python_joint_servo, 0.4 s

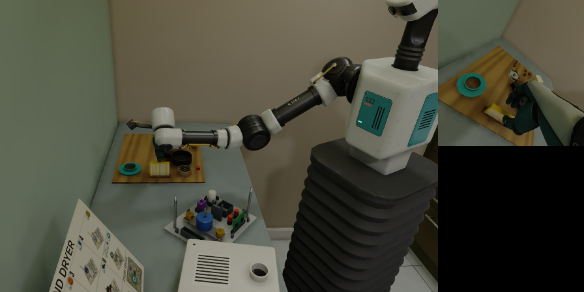R joints 43 20 53 -22 -102 96, 496 -522 103, 0 0 -100, -41 -91 0, 23, tips 15 28 124, 24 66 125, 6 66 125, -10 40 66, -21 39 59. Torso joints 433. Base. Camera 918 497 761, -49 -73 -48, -85 52 8
arm.servo_j([0.744, 0.357, 0.917, -0.384, -1.784, 1.670])
arm.gripper.move(0.023)
arm.move_thumb(0.015, 0.028, 0.124)
arm.move_index(0.024, 0.066, 0.125)
arm.move_middle(0.006, 0.066, 0.125)
arm.move_ring(-0.010, 0.040, 0.066)
arm.move_little(-0.021, 0.039, 0.059)
torso.move(0.433)
base.move(0.000, 0.000, 0.000)

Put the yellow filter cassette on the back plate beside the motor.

arm.servo_j([0.750, 0.359, 0.900, -0.382, -1.779, 1.679])
arm.gripper.move(0.024)
arm.move_thumb(0.015, 0.027, 0.125)
